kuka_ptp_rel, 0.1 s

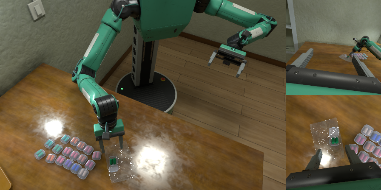R joints 39 41 -14 89 -139 97 13, 686 -470 86, 37 -4 -93, -8 -100 1, 65. L joints 76 51 -74 123 28 -23 -125, 601 44 321, 61 -79 -7, -79 -61 -2, 110. Torso joints 546. Camera 1012 -509 836, -57 27 -78, 35 93 7

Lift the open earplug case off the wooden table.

R: PTP_REL {A1 0.35, A2 0.19, A3 -0.90, A4 -0.36, A5 0.05, A6 -0.51, A7 1.00}
L: PTP_REL {A1 0.12, A2 0.04, A3 -0.02, A4 0.04, A5 0.12, A6 -0.03, A7 0.00}
SET_torso({t1 -0.8})
